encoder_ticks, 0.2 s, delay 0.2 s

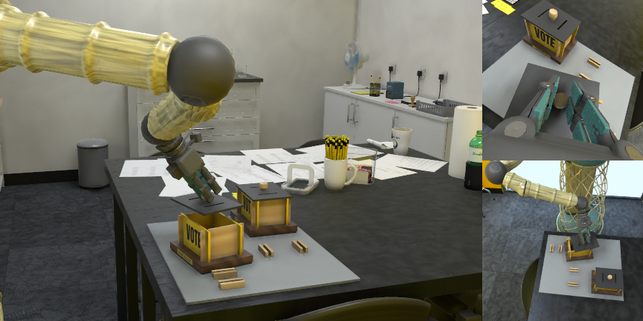R joints 82 52 68 124 -152 -65 -89, 689 -180 184, 61 2 -79, 3 -100 0, 24. Torso joints 809. Camera -103 -1468 635, 56 80 -24, 82 -57 1
2978,2642,2825,3460,319,1309,1036,24,809

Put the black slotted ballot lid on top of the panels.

2961,2659,2829,3461,310,1268,1083,0,809
